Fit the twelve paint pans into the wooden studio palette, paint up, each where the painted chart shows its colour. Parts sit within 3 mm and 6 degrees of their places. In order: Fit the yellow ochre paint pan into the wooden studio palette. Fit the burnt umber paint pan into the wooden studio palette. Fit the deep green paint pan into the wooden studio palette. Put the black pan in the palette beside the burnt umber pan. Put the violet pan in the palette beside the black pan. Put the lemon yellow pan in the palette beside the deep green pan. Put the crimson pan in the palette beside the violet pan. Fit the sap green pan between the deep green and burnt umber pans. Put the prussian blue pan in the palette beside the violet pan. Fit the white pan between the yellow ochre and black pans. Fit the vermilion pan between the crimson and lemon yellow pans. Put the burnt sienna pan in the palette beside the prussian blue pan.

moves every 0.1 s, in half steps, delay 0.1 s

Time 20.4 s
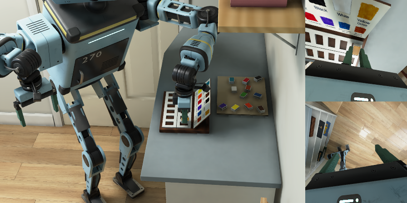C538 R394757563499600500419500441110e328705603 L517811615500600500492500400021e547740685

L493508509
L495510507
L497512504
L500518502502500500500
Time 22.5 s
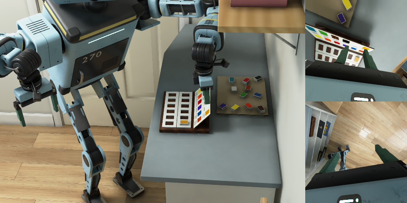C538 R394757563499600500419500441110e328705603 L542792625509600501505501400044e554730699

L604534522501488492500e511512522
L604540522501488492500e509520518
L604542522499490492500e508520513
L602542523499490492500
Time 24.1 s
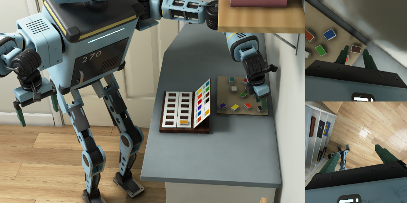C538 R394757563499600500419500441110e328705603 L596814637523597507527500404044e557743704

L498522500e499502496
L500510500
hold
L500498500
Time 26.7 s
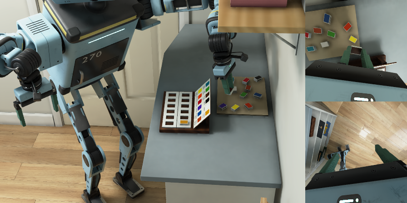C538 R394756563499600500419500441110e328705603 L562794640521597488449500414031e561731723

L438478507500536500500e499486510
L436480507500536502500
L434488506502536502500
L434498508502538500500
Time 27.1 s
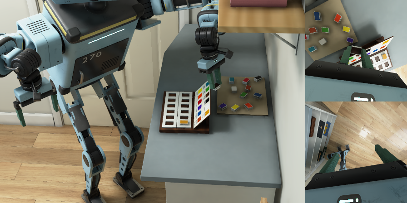C538 R394756563500600500419500441110e328705603 L548789642517597482428500431031e560729726

L436512509500538500500
L438524507500536502500
L445536506500536502500
L450544507500538500500
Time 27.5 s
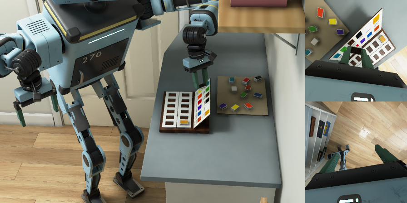C538 R394757563499600500419500441110e328705603 L534792644511597479411500454031e561730725

L454548507500538500500e501516490
L457550506500536500500e501516490
L461550506500536500500e500520486
L467546505500536500500e500520488
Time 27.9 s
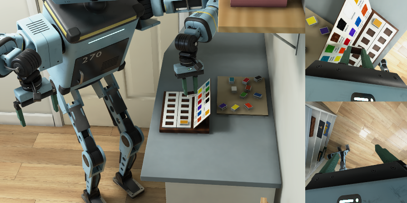C538 R394756563499600500419500441110e328705603 L524802645505597477402501481031e561734723

L475538504500534502500e499518492
L484526502500528502500
L491516503500516500500
hold
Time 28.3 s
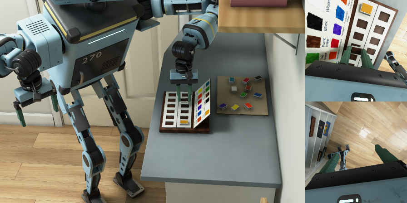C538 R394757563499600500419500441110e328706603 L518811646499597476400500506031e561738721

hold
L500498500500500500500
L502500498
L507502495
L509506493502500500500
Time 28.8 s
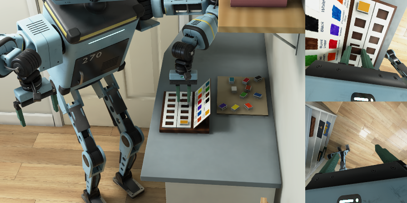C538 R394757562499600500419500441110e328706603 L518811646498597476400500508031e561738721

L505508495
L502510498
L502514500
L500520500500500500510
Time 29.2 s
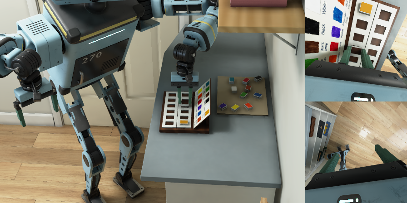C538 R394757562499600500419500441110e328706603 L519812645498597477400500509031e561739720

L500514500500500500508
hold
hold
hold
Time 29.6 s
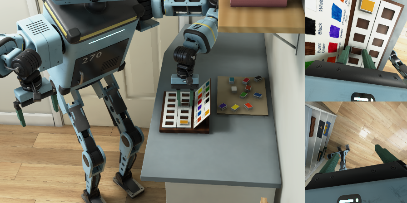C538 R394757562499600500419500441110e328706603 L519815645498597477400500509039e561740720

hold
L500486500
L501474504500500500495
L507470521502500500500
L514472545506500501500
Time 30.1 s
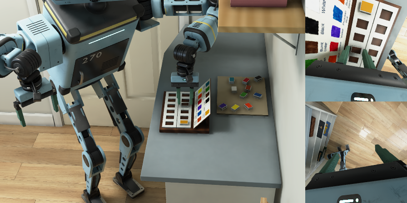C538 R394757562499600500419500441110e328706603 L519812645498597477400500508039e561739721

L520468570508502499500
L525466587508502499500e502484591
L530468596508500499500
L538472597508500499500
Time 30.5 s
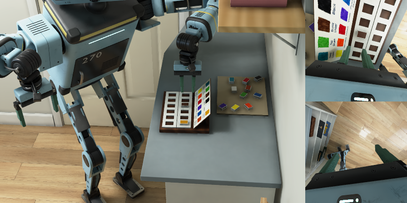C538 R394757562499600500419500441110e328705603 L523805659498598481400500509034e562736735

L556486585510500500500
L574500572510500500500
L592512550508502499500
L600520535508502499500
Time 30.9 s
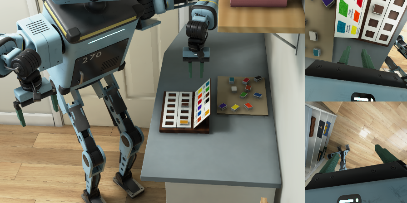C538 R394757563500600500419500441110e328705603 L535802678499599487400500509034e558739758

L603524528510500500500
L601526527510500500500
L595528528509500497500e499502506
L585530527509500497500e500500500
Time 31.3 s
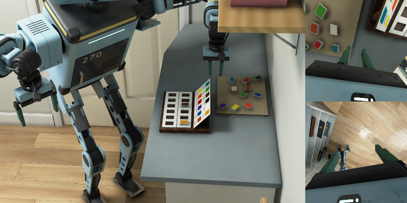C538 R394757562499600500419500441110e328705603 L557807685498600494401499510034e556742765

L564526520507500497500e503498494
L540524514506500499500
L521512507
hold
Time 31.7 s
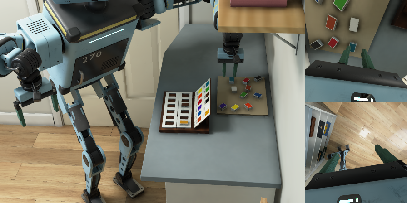C538 R394757562499600500419500441110e328705603 L572812690499600499401499510034e556742764

hold
L500500500
hold
L506504501
